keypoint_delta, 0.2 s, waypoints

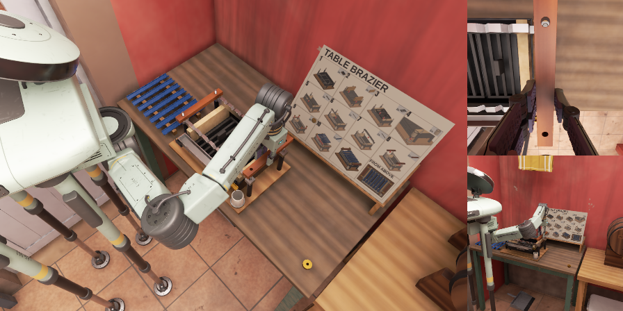R 96 827 523, 0 100 0, 68 0 -73, 23. Base. Camera 1022, 0 84 54, 100 0 0

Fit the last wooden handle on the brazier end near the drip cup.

R500507500506500494495500506 B500500500
